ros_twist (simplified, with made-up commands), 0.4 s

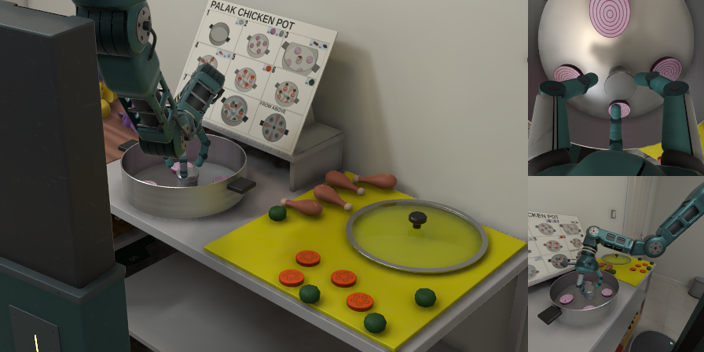R 508 196 69, 0 0 -100, 11 -99 0, 62, tips 0 -39 152, 34 20 152, -34 20 152. Base. Camera -947 -932 978, 76 47 -46, 53 -85 1

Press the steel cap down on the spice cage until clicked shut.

twist: {linear: {x: 0.006, y: -0.018, z: -0.032}, angular: {x: 0.00, y: 0.00, z: 0.00}}
gripper: {position: 0.062}
thumb: {thumb_x: 0.000, thumb_y: 0.000, thumb_z: 0.000}
index: {index_x: 0.000, index_y: 0.000, index_z: 0.000}
middle: {middle_x: 0.000, middle_y: 0.000, middle_z: 0.000}
cmd_vel: {linear: {x: 0.000, y: 0.000}, angular: {z: 0.000}}
